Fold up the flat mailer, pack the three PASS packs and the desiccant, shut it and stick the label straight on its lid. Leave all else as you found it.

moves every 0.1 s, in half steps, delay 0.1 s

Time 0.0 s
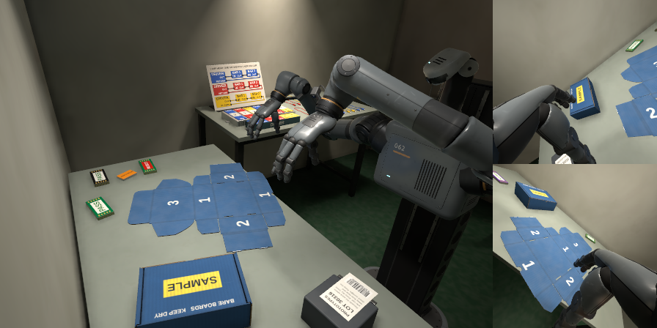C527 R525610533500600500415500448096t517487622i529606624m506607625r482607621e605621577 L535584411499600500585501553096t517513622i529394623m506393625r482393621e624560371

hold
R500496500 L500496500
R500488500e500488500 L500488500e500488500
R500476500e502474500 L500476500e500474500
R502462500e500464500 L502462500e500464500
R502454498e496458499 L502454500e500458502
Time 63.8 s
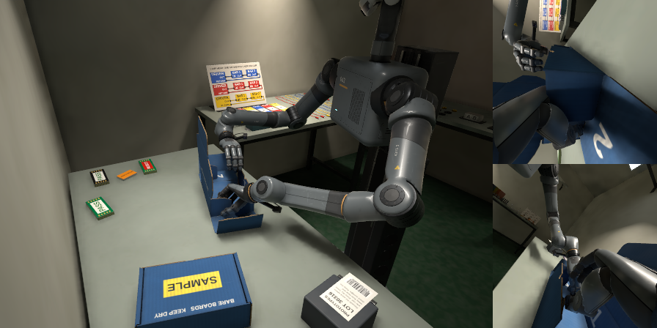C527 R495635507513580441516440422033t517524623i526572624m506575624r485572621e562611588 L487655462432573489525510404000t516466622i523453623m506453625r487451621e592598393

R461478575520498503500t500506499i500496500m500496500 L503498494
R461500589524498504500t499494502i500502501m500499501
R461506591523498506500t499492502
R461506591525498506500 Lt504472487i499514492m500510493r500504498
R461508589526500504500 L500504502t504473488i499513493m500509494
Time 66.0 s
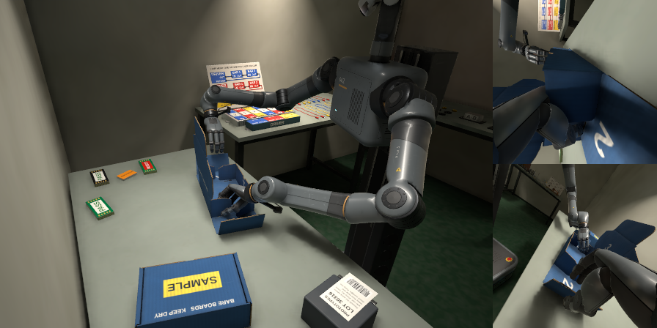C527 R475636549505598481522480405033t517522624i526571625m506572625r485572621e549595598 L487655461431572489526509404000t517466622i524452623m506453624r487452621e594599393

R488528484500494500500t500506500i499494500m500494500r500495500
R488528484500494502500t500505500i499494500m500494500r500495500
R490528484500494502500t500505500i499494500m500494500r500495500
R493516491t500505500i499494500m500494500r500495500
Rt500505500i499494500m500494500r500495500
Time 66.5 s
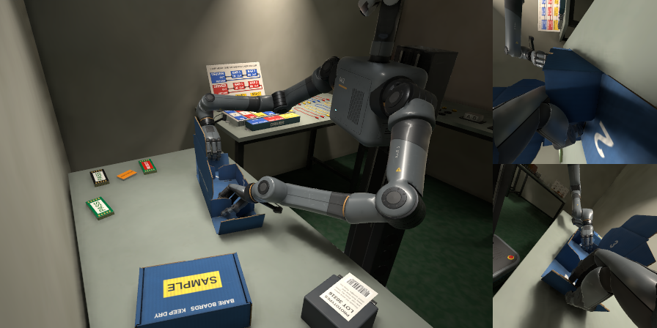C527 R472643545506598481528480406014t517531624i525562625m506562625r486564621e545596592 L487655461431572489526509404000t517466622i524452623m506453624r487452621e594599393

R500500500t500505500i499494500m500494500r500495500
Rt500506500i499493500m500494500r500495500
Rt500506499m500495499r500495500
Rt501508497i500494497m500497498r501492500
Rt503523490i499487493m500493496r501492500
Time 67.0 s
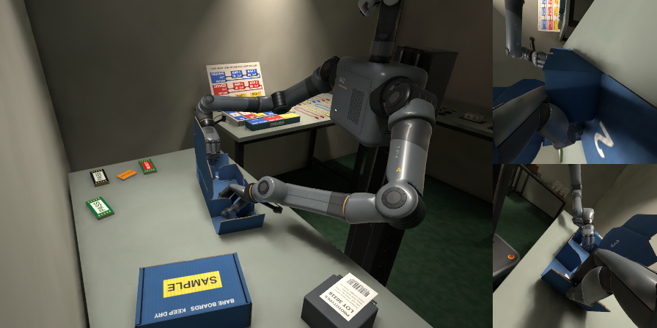C527 R472644544505598481528480406000t517537624i524554626m506554626r487556621e545596591 L487655461431572489526509404000t517466622i524452623m506453624r487452621e594599393

Rt506536481i498479489m500489494r501491497
Rt506540477i498478488m500489494 Li498519489
R500498498i498478488m500489494r501491496
R502480486506500501500t507539477r501492496
R507462473514500502500
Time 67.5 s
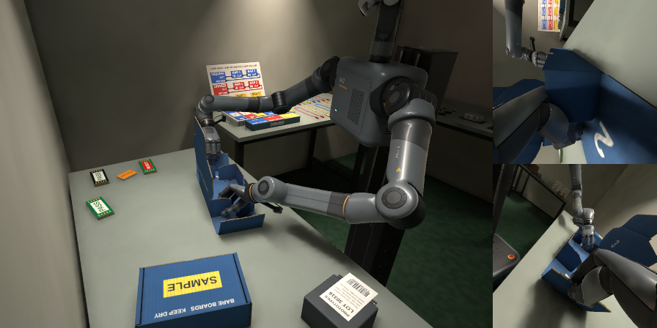C527 R472644544505598481528480406000t516539623i524552624m506553624r487552622e545596591 L487655461431572489526509404000t517466622i524452623m506453624r487452621e594599393

R510458461521502506500
R514462454527502507500e496486510
R516464450531500507500
R515466448533500509500
R515472444531502509500
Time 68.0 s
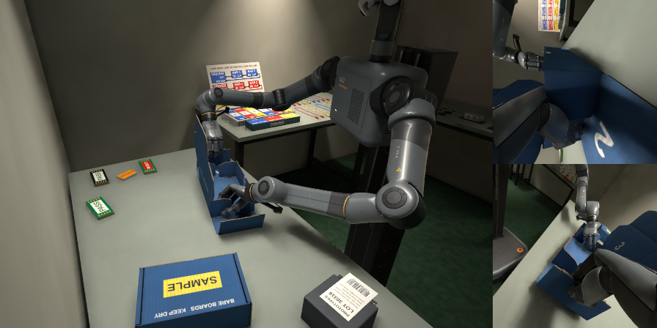C527 R475634535499600502529502404000t516540623i524553624m506553625r487554622e544593593 L487655461431571489526510404000t517466622i524452623m506453624r487453620e594599393

R516476442529502509500t507537479i498477488m500488493r501489495
R518482438527500508500
R519488434525500506500
R517496434527500507500
R516500438527500508500
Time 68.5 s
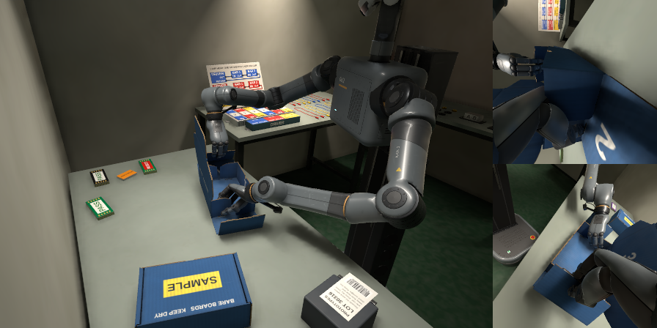C527 R479628522491595531527532409000t516541623i524553625m506554625r487554623e537590587 L487655461431571489526509404000t517466622i524452623m506453624r487454620e594599393

R516506440527500508500
R515512444525500508500
R510510463515500505500
Rt508536480i498476488r501488494
hold
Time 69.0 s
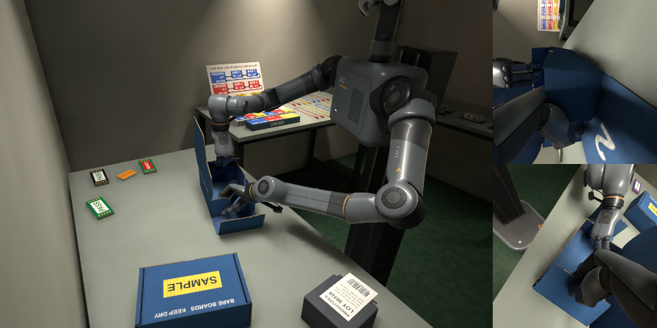C527 R483628508484584552524554420000t516541623i524553625m506554625r487554623e531588574 L487655461431572488526509404000t517466622i524452623m506453624r487453620e594599393

hold
hold
Li498520488m500510493r500502499
R496490499488500496500t504520492i499487495m500494497r500494497
R488466498475500492500t499500500i500499500m500499500r500499500
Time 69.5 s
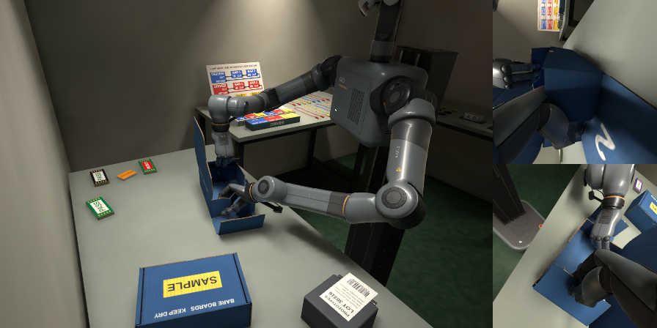C527 R483628508484584552524555420000t516540623i524553625m506554625r487554622e530588574 L487655461431572488526509404000t517466622i524452623m506453624r487453620e594599393

R481452505465502490500t500499500i500501500m500501500r500501500
R480452513463502490500t500499500i500501500m500502500r500502500
R477462529463500490500t500499499i500502499m500502499r500502499
R478476547463500490500t500499499i500503499m500503499r500502499
R478488561463502490500t500492500i501509500m500508500r499509499
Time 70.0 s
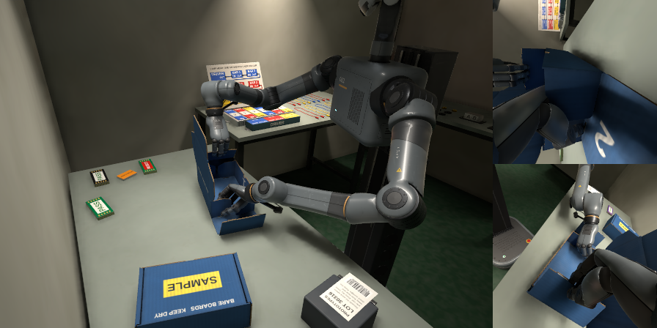C527 R480618510492596527528528408003t516537623i524555625m506556625r487557623e533588580 L487655461431571488526510404000t517466622i524452623m506453624r487454620e594599393

R477494567463500490500t500487501i501514500m500513500r499511499
R477494567465500490500t501483501i502516500m500515500r499514499
R477494567465500488500t501483500i502517500m500516500r499515500
R477494569465500488500t500486500i501513500m500514500r499513500
R477494569465500490500i501508500r499509500
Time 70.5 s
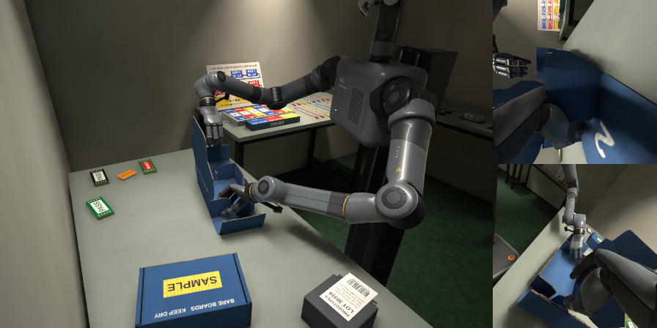C527 R474616526502600493529493405039t517519624i526574625m506574625r485573621e540591590 L487655461431572488526509404000t517465622i524452623m506453624r487453620e594599393

R479498567465500490500
R480504562465500488500
R481514552467500489500r500501500
R485526542467500491500
R491544529467500491500
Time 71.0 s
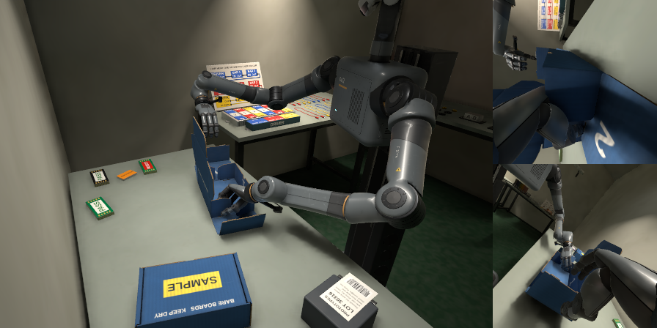C527 R469616542512591460526459413055t516511624i527582625m506583625r484582621e540591591 L487655461431572488526509404000t517465622i524452623m506453624r487453620e594599393

R493564517469500491500 Lt504467483i498521487m500510494r500501500
R499574496473500492500
R508576473481502493500
R517562448488502496500
R522536427492500497500
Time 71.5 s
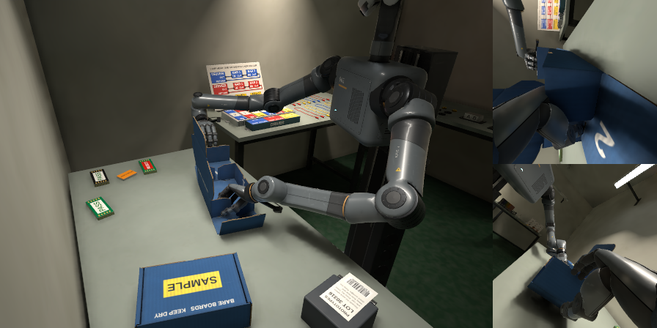C527 R469632543519575437522434428056t516511624i527582625m506583625r484582621e536592582 L487655461431572488526509404000t516465622i524452623m506453624r487453620e594599393

R526516415494500497500
R527506411496500499500e534542493 Lr500503499
R525500421496500499500
R521494436494500499500
R513494460
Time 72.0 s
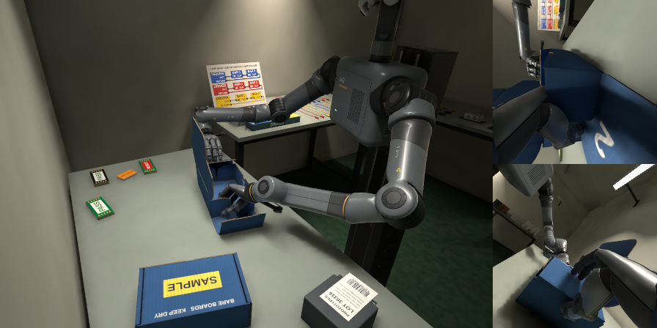C527 R476636521520572433521430431056t516510624i527582625m506583625r484582621e543602578 L487655461431572488526509404000t516465622i524452623m506453624r487453621e594599393

R505498481t501501500
R501502494498500500500
Rt501502500
R498500500
hold
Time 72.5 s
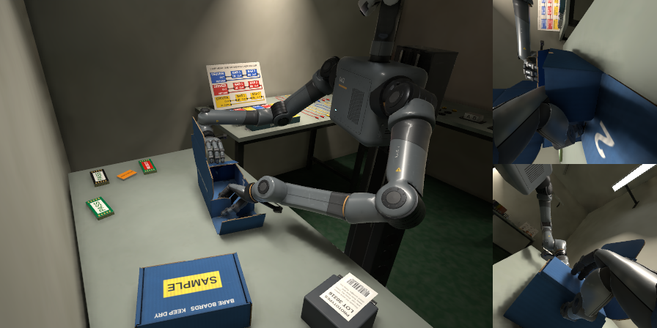C527 R478636516520570432520429433056t517510624i527582625m506583625r484582621e545604577 L487655461431572488526509404000t516465622i524452623m506453624r487453621e594599393

hold
R497508493509504508500t500501500i500495500m500495500r500495500 Li498522487m500509495r500503499
R494514489519506517500t499500500
R496516489522510524500t499500500i500495500m500495500r500495500
R497514493520514526500i500495500m500495500r500495500
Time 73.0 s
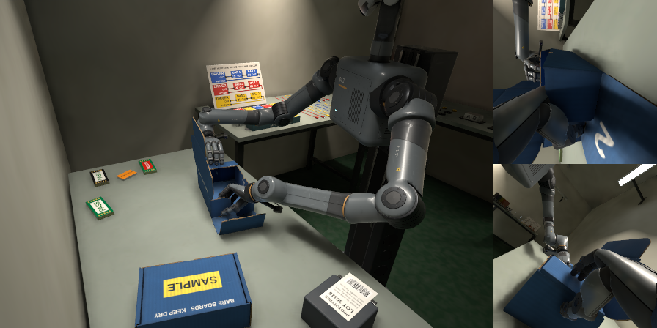C527 R477637515514576436523435428052t517511624i526579625m506579625r485579621e546605578 L487655461431572488526509404000t516465621i524452623m506453624r487453621e594599393

R499516496520514528500i500501500m500495500r500495500
R495516495519514530500i500502500m500495500r500495500
R493518495517512531500m500495500r500495500
R493520495515512531500t501508500i500495500m500498500
R492522497517510531500
